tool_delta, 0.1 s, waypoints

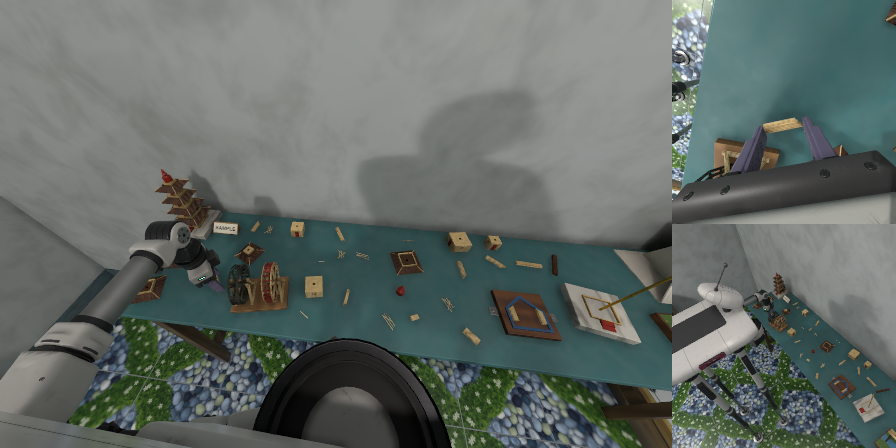R -355 608 327, 7 100 4, -54 0 84, 50. Base. Camera 637, 0 74 67, 100 0 0

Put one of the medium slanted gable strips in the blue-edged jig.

R496499452500500501498 B500500500
